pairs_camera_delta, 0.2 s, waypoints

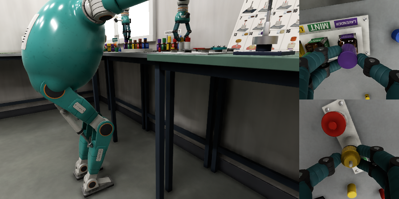R 192 -365 1064, 1 96 27, -96 8 -26, 20, tips 0 -19 146, 12 19 147, -12 18 147. L -173 -456 1311, 2 96 27, -42 -24 87, 19, tips 0 18 145, 12 -18 146, -12 -17 146. Base. Camera 883, -2 -96 -28

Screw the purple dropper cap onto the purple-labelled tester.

R: position x=+0 y=-24 z=-6 rotation rx=+0.1 ry=+0.0 rz=-0.1 grip=-17 thumb thumb_x=+0 thumb_y=+34 thumb_z=-20 index index_x=+0 index_y=-26 index_z=-13 middle middle_x=+0 middle_y=-26 middle_z=-13 | L: position x=+1 y=+1 z=+0 rotation rx=+0.4 ry=+24.0 rz=+6.9 grip=-16 thumb thumb_x=+0 thumb_y=-33 thumb_z=-19 index index_x=+0 index_y=+27 index_z=-13 middle middle_x=+0 middle_y=+27 middle_z=-13
